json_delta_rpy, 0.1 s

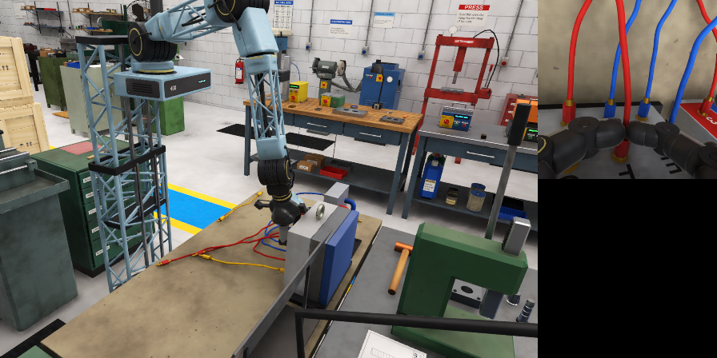R 696 -184 111, 19 31 -93, 3 94 33, 0, tips 0 -14 160, 30 95 177, 0 9 161, -30 94 177. Base. Camera 925 -1160 746, -29 87 -40, 94 34 5

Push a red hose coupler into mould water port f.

{"arm": {"thumb": {"thumb_x": 0.0, "thumb_y": -9.0, "thumb_z": 3.0}, "index": {"index_x": 0.0, "index_y": 12.0, "index_z": -8.0}, "middle": {"middle_x": 0.0, "middle_y": 10.9, "middle_z": 4.0}, "ring": {"ring_x": 0.0, "ring_y": 11.0, "ring_z": -6.1}}}
